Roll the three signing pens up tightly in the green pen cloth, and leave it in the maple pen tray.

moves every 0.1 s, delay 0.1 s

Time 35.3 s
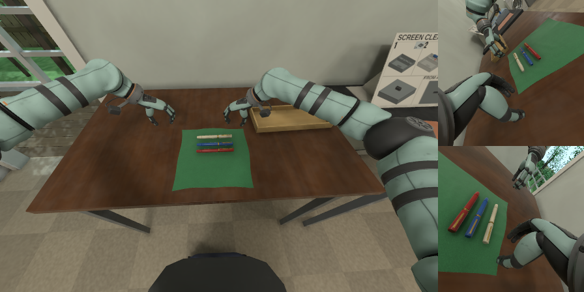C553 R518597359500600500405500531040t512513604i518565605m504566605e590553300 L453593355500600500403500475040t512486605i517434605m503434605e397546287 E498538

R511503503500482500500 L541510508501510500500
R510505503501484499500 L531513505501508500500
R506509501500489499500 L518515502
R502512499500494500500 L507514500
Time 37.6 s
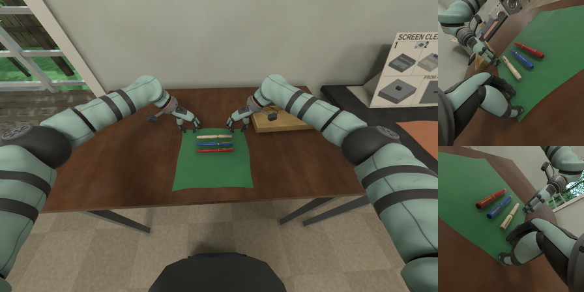C553 R521608359502600500400502499026t513520604i518558605m504559605e583560301 L472608358498600500400498492024t513478605i517441605m503441605e413556295 E498538

R498501499t500504500i500495500m500495500 L503502499t500496500i500505500
R498501500t500504500i500496500m500496500 L503501499t500495500i500504500m500504500
R498501500t500504500i500495500m500495500 L503501499t500495500i500505500m500505500
R498501499t500504500i500495500m500496500 L503501499t500495500i500504500
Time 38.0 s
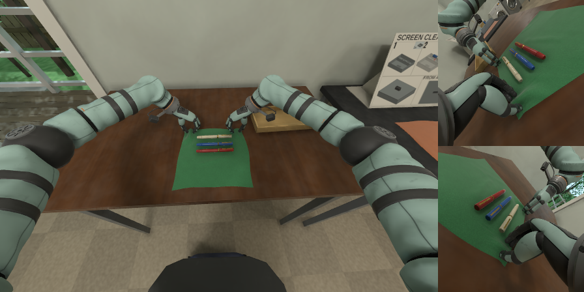C553 R520608359501600500400501499016t513524604i518552605m504553605e582561302 L473608358498600500400498492015t513474605i517447605m503446605e414556296 E498538

R497501499t500504500i500496500m500496500 L503501499t500494499i501504500m500504500
R497501499t500505500i500495500m500496500 L503501499t500494499i501505500m500505500
R498501499t500505500i500496500m500496500 L503501499
R497501499t500505500i500496500m499496500 L503501499t500496500i500504500m500504500
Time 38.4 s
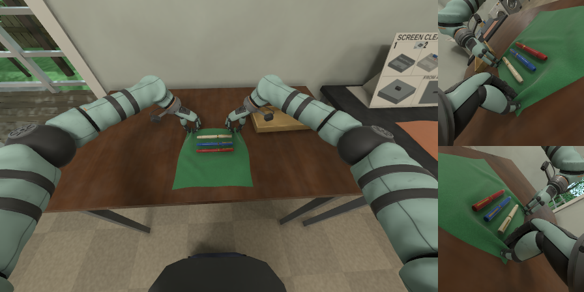C553 R518608359502600500400502500007t513528605i517547605m504548605e581561302 L474608358498600500400498492004t513468604i518452605m503452605e415556297 E498538

R496501499t500506500i500495500m499496500 L504501499t500497500i500504500m500504500
R496501499t500501499i500495499m500496500 L504501499t500496500i500504500m500504500
R497501499t501501499i500494498m500495500 L503501500t500496500i500504500m500504500e506499502
R499498499500500501500m500495500 L502498500500500499500t500499499i500505499m500505500e503498501
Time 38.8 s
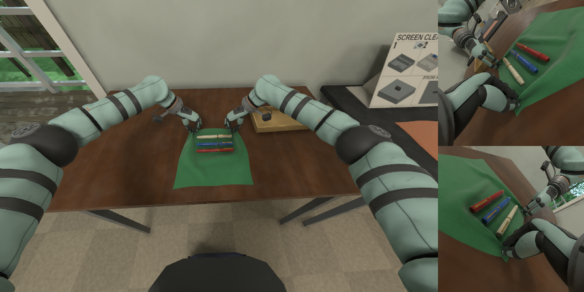C553 R517608359502600500400502500000t512531605i518543606m503544605e580560302 L476608358498600500400498492000t513468605i518456605m503456605e416556297 E498538

R500495499500500502500m500495500 L501495499500500498500i500505498m500505500
R501491498500500502500t501506499i500499500m500500499 L500491498t501491498i499504499m501502499
R501488496t501511497i499497499m501500498e502493500 L500488496501500499500t501486496i499505498m501502498
R500487495t502514496i499494498m501499498 L500487494t502483495i498507497
